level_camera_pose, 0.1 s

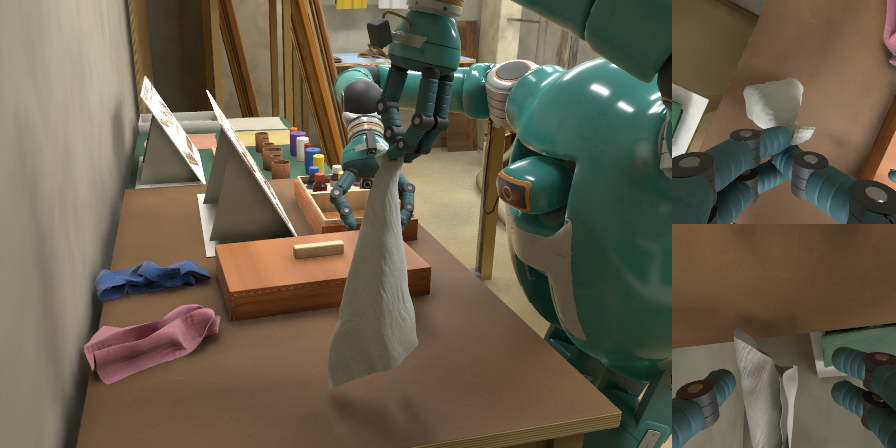R 61 334 928, 7 65 -76, 100 0 9, 59, tips 0 -39 146, 12 37 147, -12 37 147. L 73 171 720, -21 98 -5, -59 -8 80, 0, tips 0 2 145, 12 -4 146, -12 -5 147. Base. Camera 502, 0 34 94, 100 0 0
R515583482507565424600500509059t500500500i500500500m500500500 L518543430479598495441492580000t500500500i500500500m500500500 B500500500

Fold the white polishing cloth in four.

R515583482507565424600500508059 Lt500475484i500519489m500521488
